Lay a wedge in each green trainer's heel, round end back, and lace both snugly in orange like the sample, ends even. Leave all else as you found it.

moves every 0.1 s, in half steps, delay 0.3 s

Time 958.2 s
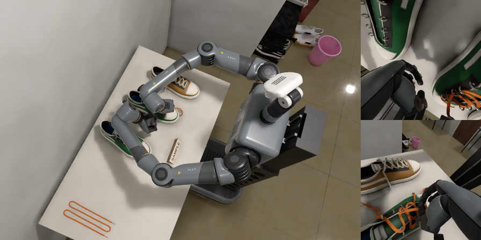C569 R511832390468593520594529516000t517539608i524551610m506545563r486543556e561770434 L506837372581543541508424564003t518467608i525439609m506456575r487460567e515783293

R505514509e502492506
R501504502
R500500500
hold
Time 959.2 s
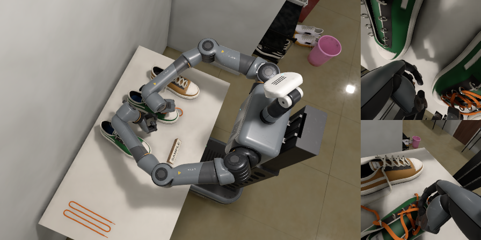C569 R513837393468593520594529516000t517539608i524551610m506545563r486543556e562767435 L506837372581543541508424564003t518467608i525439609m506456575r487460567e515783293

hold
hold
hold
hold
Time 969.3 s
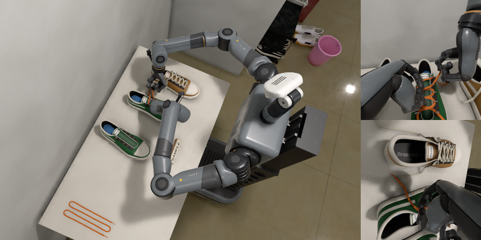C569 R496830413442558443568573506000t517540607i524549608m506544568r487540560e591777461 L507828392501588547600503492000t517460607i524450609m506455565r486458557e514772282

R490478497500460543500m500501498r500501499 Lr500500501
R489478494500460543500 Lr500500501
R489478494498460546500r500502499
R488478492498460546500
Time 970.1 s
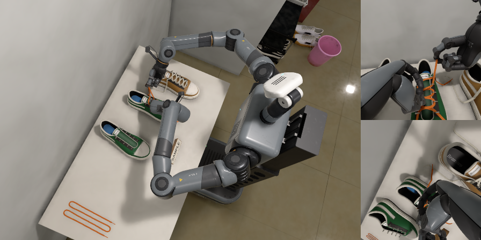C569 R491819410463522410491596527000t517540607i524549608m506545564r486543556e600784463 L507828392501588547600503492000t516461607i524450609m506456568r487459561e514772282

R488482485499462541500
R494488490499476526500
hold
hold
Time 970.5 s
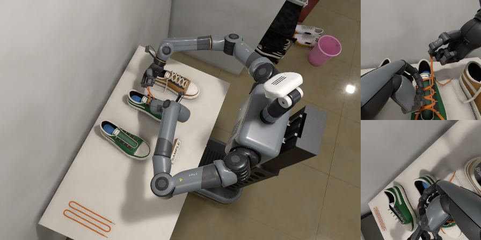C569 R489815407483515403457588521000t517540607i524549608m506545564r486543556e597790459 L507828392501588547600503492000t516461607i524450609m506456568r487459561e514772282

hold
L494496502513484490500t501499499i500500499m500500501r500500501
L488492502528470478500t500503500i500496500m500500503r500501503
R500500500 L486492503533464474500t501507500i501491500m500500506r500501505
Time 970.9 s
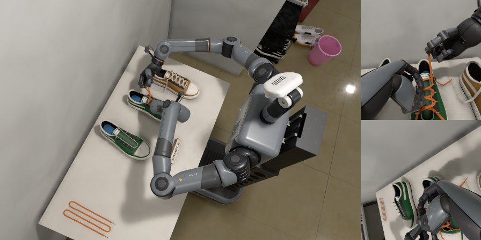C569 R489814406488513402449584518000t517540607i524549608m506545564r486543556e597791459 L507828392501588547600503492000t516461607i524450609m506456568r487459561e514772282

L486492503533462474500t500508501i501490501r500501505
L487492505535462474500m500500504
L487492505535462474500t500502500i500497500
L487492505534464476500
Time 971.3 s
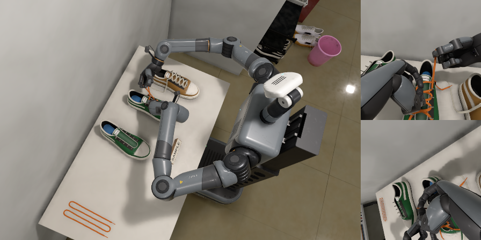C569 R489814406488514402449584518000t517540607i524549608m506545564r486543556e597791459 L504826394502578563598487513000t517465607i525444608m506456572r487460565e516778279

L488492507534464476500i500501500
L488492507533464474500
L488492507533462474500
L490492506533462474500e519544505
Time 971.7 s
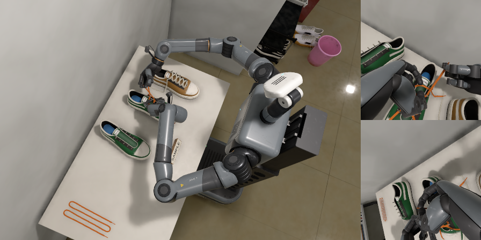C569 R489814406488513402450584518000t517540607i524549608m506545564r486543556e597791459 L501824395495559580587463533004t517468607i525439609m506456575r487460567e519785278

L490492508534462476500
L490492508534464476500
L490492508530466478500
L493496505518478486500
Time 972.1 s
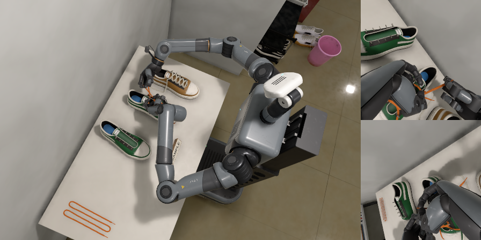C569 R489814406488513402450584518000t517540607i524549608m506545564r486543556e597791459 L498821397481540590566438542003t517468607i525440609m506456575r487460567e523794279

L499498503507492495500
hold
hold
L496504512
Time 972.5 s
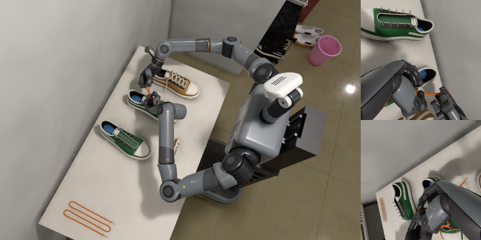C569 R489814406488513402449584518000t517540607i524549608m506545564r486543556e597791459 L496820399467527590548423541003t517468607i525440609m506456575r487460567e525798281

L491508527
L490508530
L491508527
L492508524
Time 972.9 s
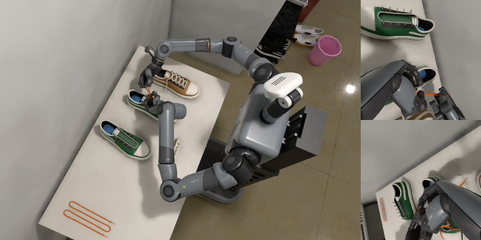C569 R489814406488514402449584518000t517540607i524549608m506545564r486543556e597791459 L495821401467527590548423541003t517468607i525440609m506456575r487460567e525799284

L493506522
hold
hold
L500500500
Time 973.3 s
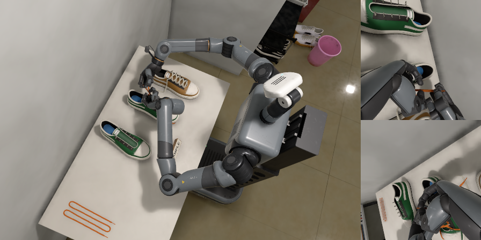C569 R489814406488514402450584518000t517540607i524549608m506545564r486543556e597791459 L493822406467527590548423541003t517468607i525440609m506456575r487460567e524799289

hold
Lt500498500i500503500
Lt500496500i499505500
Lt500496500
Lt500496500i499505500
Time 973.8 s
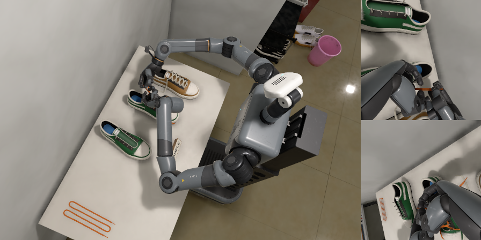C569 R489814406488513402449584518000t517540607i524549608m506545564r486543556e597791459 L493822407467527590548423541003t517468607i525440609m506456575r487460567e524799289

Lt500497500i499505500
Lt500497500i499505499
Lt500497500i499505499
L502502499t500496500i499505498
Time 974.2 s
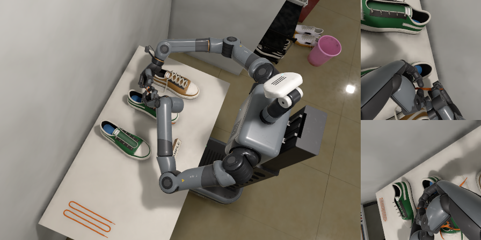C569 R489814406488513402449584518000t517540607i524549608m506545564r486543556e597791459 L493822407467527590548423541000t517463608i524448609m506456575r487460567e524799289

Lt500495500
L502502499t500499499i500501499
Lt501497498i500503498m500500499r500500499
Lt501495496i499506496m500500497r500500497
Lt501494497
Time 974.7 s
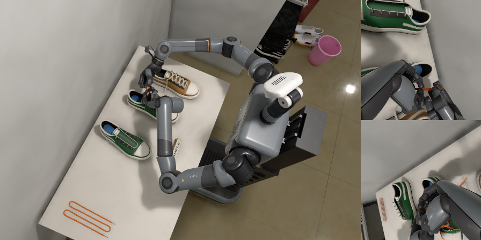C569 R489814406488513402450585518000t517540607i524549608m506545564r486543556e597791459 L493823407467527590549423541000t517462608i524450609m506456575r487460566e524800289

Lm500500497r500500497
Rt501501499i500499499m500499502r500499502 Lm500500497r500500497
Rt501496500i501506500m500500506r500499505 Lm500500497r500500497
Rt501492501i501510501m500499510r500497508 Lm500500497r500500497
Rt501492500i501510500m500500509r500499506 Lm500500497r500500497
Ri501507500r500499505 Lm500500497
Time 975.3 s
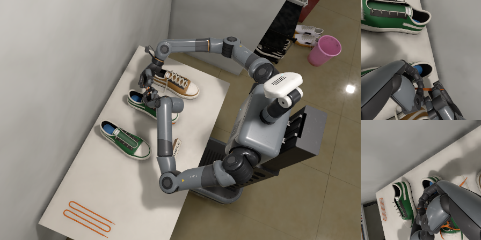C569 R489814406488513402450585518000t517540607i524550608m506544565r486543557e597791459 L493823407467527590548423541000t517461608i524451608m506456571r487460562e524800289

Rt500498500i500503500r500500504 Lm500500497r500499497
Rm500500501 Lm500500497
R501500504
R507498517501500497500 Lm500499498r500499499
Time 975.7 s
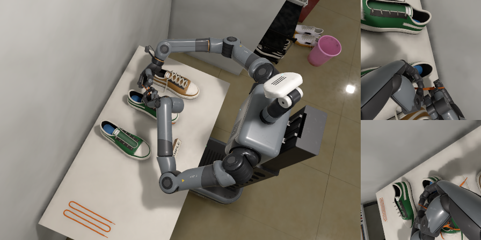C569 R489814406488513402449584518004t517532607i525561609m506544574r487541565e597791459 L493823407467527590548423541000t517461608i524451608m506456567r487460559e524800289

R513500534503498492500i500499500 L502500499499498498500
R528506539508498477500 L512502493489484487500r500499499
R543512535513498463500 L522502489475470475500e480476553
R557518531518496452500 L526502490471462470500e469456570
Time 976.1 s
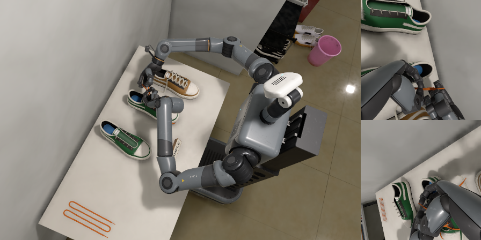C569 R490813408488514402451585518004t517532608i525561609m506544575r487541567e598790460 L493823407467527590548423541000t517461608i524451608m506456564r487458557e524800290

R560522528520496447500 L525504488469460471500e467442575
R556526517521496445500 L525506486469460469500e471436574
R550528506521494443500 L523506487469460469500e479434573
R542532492521494443500 L523508487469460469500e487438572
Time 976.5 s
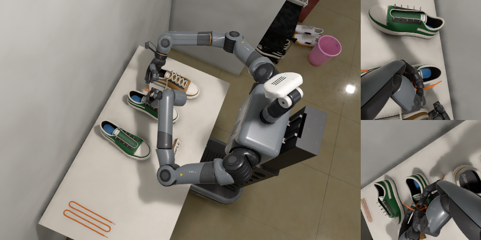C569 R502818417498528404481594528004t517532608i525560609m506544575r487541567e598781463 L498825404454551572519426564000t517461608i524451608m506455564r486458556e519792302

R538536481521496443500 L521512488469460469500e494444567
R534540476521496443500 L518514486469460469500e500452562
R530536478520494447500 L516516487469460469500e507456562
R519522484514496469500 L516520487471460470500e512464558
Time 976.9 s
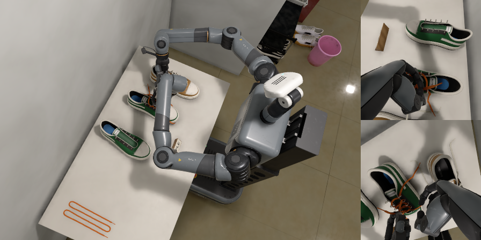C569 R511824417513538409515590540004t517532608i525560609m506544575r487541567e589777460 L502827401450573547486440579000t517461608i524451608m506455564r486458556e516779317

R508508493505498490500 L515518490474464471500e515472550
R502500499 L510510494485478482500e510486532
hold
hold
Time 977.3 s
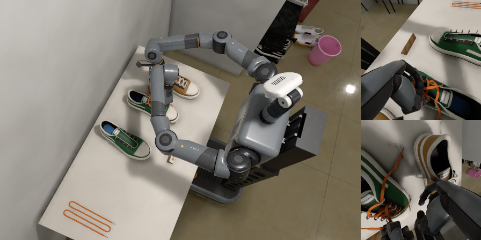C569 R517830413527542414540577550004t517532608i525560609m506544575r487541567e581777455 L506832396461592512448468579000t517461608i524451608m506455564r486458556e519771330

L499500498500500500500
hold
hold
L499502496502516493500e493486492
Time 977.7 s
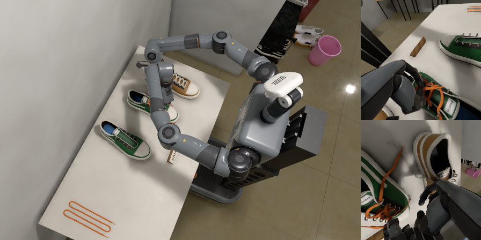C569 R517830413528542414540577550004t517532608i525560609m506544575r487541567e581777455 L507833396463593508444471578000t517461608i524451608m506455564r486458556e519771331

L496506491502532484500e488472485
L493506488504536481500e487472484
L493506488504534481500
L497504493502522489500
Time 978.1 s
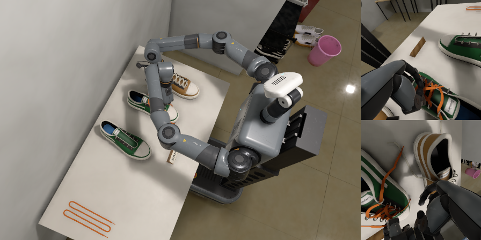C569 R517830413528542414540577550004t517532608i525560609m506544575r487541567e581777455 L507833396467594511450473582000t517461608i524451608m506455564r486458556e518768330

hold
hold
hold
L498504501
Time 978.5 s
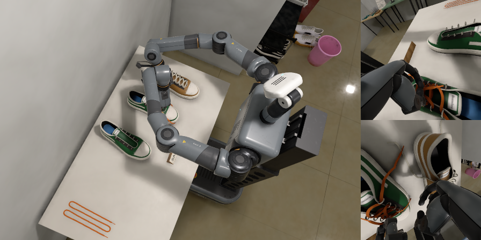C569 R517830413528542414540577550004t517532608i525560609m506544575r487541567e581777455 L506834394480596518464476590000t517461608i524451608m506455564r486458556e516766327

L494508502
L492506501
L489504500
L487502501500498500500
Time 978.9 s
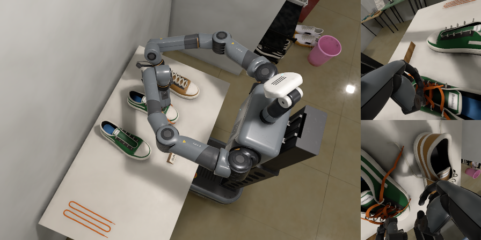C569 R517830413528542414540577550004t517532608i525560609m506544575r487541567e581777455 L506835394480596518464476590000t517461608i524451608m506455564r486458556e517766328

L487502501499492498500
L491502504498480494500
L493502509497468493500
L494502511497462493500
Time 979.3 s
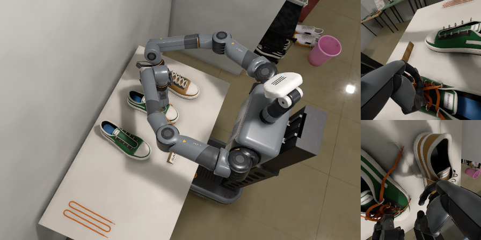C569 R517830413528542414540577550004t517532608i525560609m506544575r487541567e581777455 L503836395480596518463476590000t517461608i524451608m506455564r486458556e517767328

L493500509496462491500
L490500508498462490500
L488500507501462491500
L485498506502462493500
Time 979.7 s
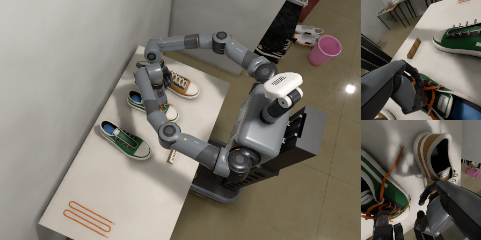C569 R517830413528542414540577550004t517532608i525560609m506544575r487541567e581777455 L502836396483598511441481579000t517461608i524451608m506455564r486458556e520770333

L484498504500464494500
L486498501493474494500
L489498500489484494500
L493502498486488492500
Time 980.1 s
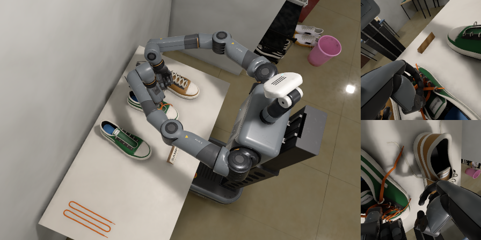C569 R517830413528542414540577550004t517532608i525560609m506544575r487541567e581777455 L499836397487599506420486559000t517461608i524451608m506455564r486458556e523771337

L494498496489490494500
L495494498495494498500e546502547
hold
hold
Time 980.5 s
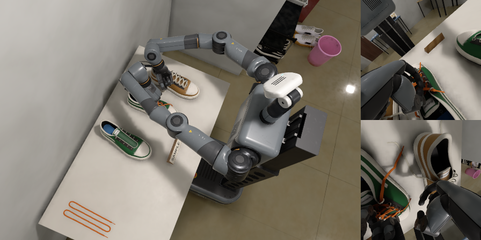C569 R517830413528542414540577550004t517532608i525560609m506544575r487541567e581777455 L497836397493600496412496548000t517461608i524451608m506455564r486458556e532771349

hold
hold
hold
Rt500505500i500495500 Lt501496498i500503498m500500501r500500501
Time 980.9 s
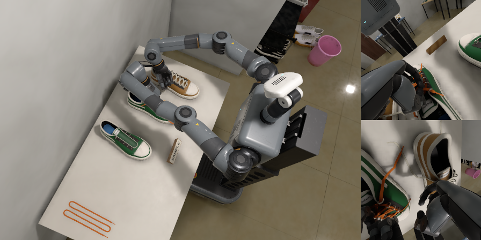C569 R517830413528542414540577550004t517532608i525560609m506544575r487541567e581777455 L496835397493600495412496547000t517461608i524451608m506455564r486458556e535772352

Lt501500499i500497499m500501505r500501504
Ri500495500 Lt501505500i501491500m500502508r500501505
Rt500503500i500495500 Lt500506500i501489500m500500506r500503507
Rt500503500i500495500 Lt501506501i501491501m500499506r500502507
Rt500504500 Lt500503500i500496501m500499504r500501505
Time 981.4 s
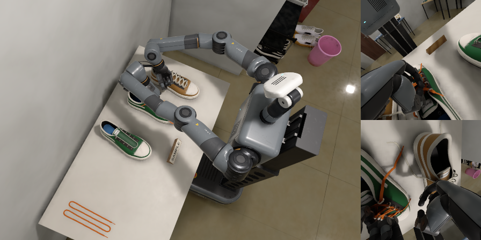C569 R517830413528542414540577550000t517536608i525555609m506544575r487541567e581777455 L496836397493600495412496547000t517462607i524447608m506456568r487459560e535772352

Rt500504500
Rt500501499i500498499r500500499 Lr500499501
Rt501502498i500496498m500500498r500500498 L498488501
Rm500500497r500500497 L494470502502500499500e478482483
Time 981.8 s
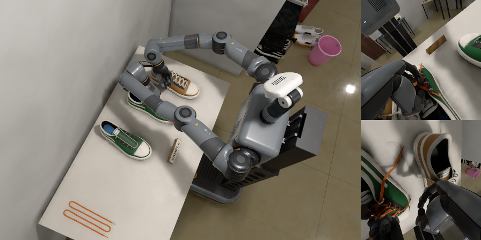C569 R517830413528542414540577550000t517539608i524551609m506544575r487541567e581777455 L496836397493600495412496547003t518468608i525439609m506456574r487460566e535772352

R497498497505492507500r500500497 L489466498510500498500e445478446
R486496492511478524500t500502499i500498499m500500497r500500497 L483476489520498497500e429484416
R480492486517466534500m500500497r500500497 L480486482529496493500
R476492483520460541500m500500497 L478488481538496492500
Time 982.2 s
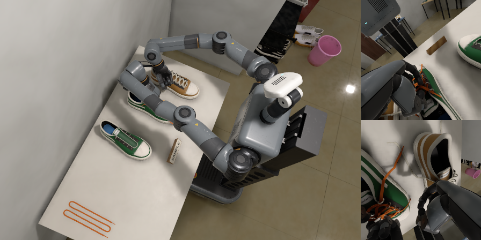C569 R517830413528542414539577551000t517539607i524550609m506544573r487541565e581777455 L496831397493600497412495547004t517468607i525439609m506456574r487460567e529769347

R476490482522456545500 L476488482544496492500
R476490483523452549500 L476488482546496491500
R476490483523452549500 L475488480546496491500
R476492483523454549500 L473488480546496491500
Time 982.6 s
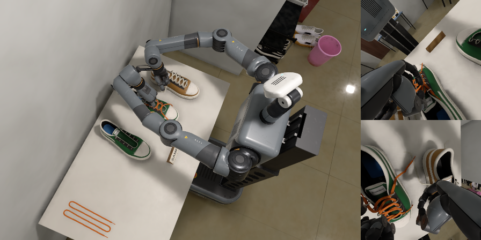C569 R513830411535561429503575566000t517539607i524550609m506544569r487541562e580771456 L491828395497598520410488543004t517468607i525439609m506456574r487460567e516769326

R478494483523454549500 L473490480544498492500
R479496480523452549500 L482494488530498495500
R479502478523454547500
R479512474523454547500
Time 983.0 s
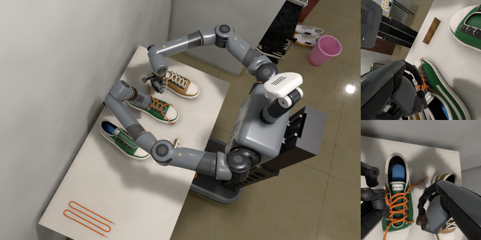C569 R507829408529584455453554570000t517539607i524550609m506544569r487541561e582766459 L485825391502586552408481535004t517468607i525439609m506456574r487460567e513774309

R478518472523454547500
R478520472522456545500
R481524473518460542500
R487530484510476526500i500499499
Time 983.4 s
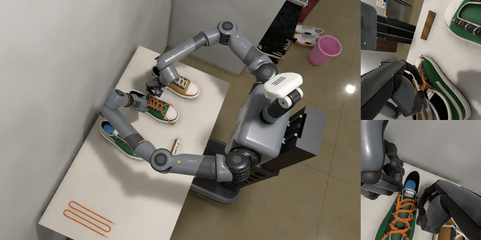C569 R501830404508597478417519553000t517539607i524550609m506544569r487541561e585764460 L484824391503580559408479533004t517468607i525439609m506456574r487460567e513775307

R492534495504492509500
R489526504
R486512508
R482500509t501503498i500496498
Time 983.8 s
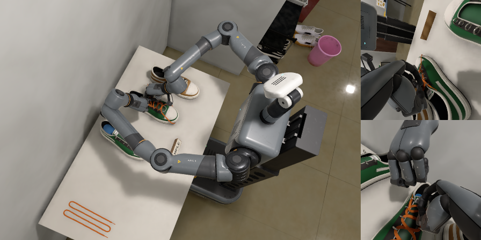C569 R497837399488599490406492532000t517539607i524550609m506544569r487541561e585767460 L484824391503581559408479533004t517468607i525439609m506456574r487460567e513775307

R482496509t501504498m500500497r500501498
R488496507t501505498i500495497r500500497
R497498503i500496498m500500497r500500497
Rt501503499i500497499m500501498r500501498
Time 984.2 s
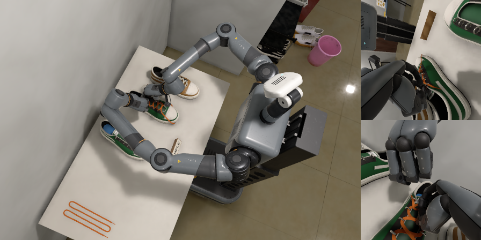C569 R493838401488599490406492532000t517540607i524550608m506544568r487541561e584768460 L484824391503581559408479533004t517468607i525439609m506456574r487460567e513775307

Rt501502499i500498499m500501500r500501500
Rm500500501r500500501
Rt501502499m500499502r500500502
Rm500499502
